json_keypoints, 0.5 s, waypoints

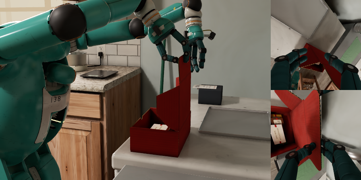R 603 -23 292, 62 -1 -78, 78 0 62, 0, tips 0 -8 145, 12 8 147, -12 8 147. L 633 143 246, 16 -32 -93, 48 -80 36, 46, tips 0 32 145, 12 -31 146, -12 -31 146. Base. Camera 774 -1059 435, -29 93 -23, 95 30 -1
{"right": {"points": [528.4, -22.1, 385.7, 595.2, -22.6, 285.6, 610.9, -22.7, 298.0], "thumb": [0.0, -7.8, 144.8], "index": [11.5, 8.4, 146.6], "middle": [-11.5, 8.2, 146.7]}, "left": {"points": [613.0, 181.4, 358.3, 648.4, 117.0, 257.8, 616.8, 169.7, 234.4], "thumb": [0.0, 31.9, 145.2], "index": [11.5, -31.2, 146.4], "middle": [-11.5, -30.7, 146.3]}, "base": [0.0, 0.0, 0.000]}

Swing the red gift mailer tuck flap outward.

{"right": {"points": [475.2, -21.4, 347.2, 573.8, -21.5, 278.1, 583.9, -21.6, 295.4], "thumb": [0.0, 8.0, 137.0], "index": [11.5, -5.0, 140.8], "middle": [-11.5, -5.4, 140.1]}, "left": {"points": [612.7, 181.1, 358.6, 648.0, 116.9, 258.1, 616.5, 169.5, 234.8], "thumb": [0.0, 32.6, 144.9], "index": [11.5, -31.6, 146.4], "middle": [-11.5, -30.5, 145.9]}, "base": [0.1, 0.2, 0.000]}
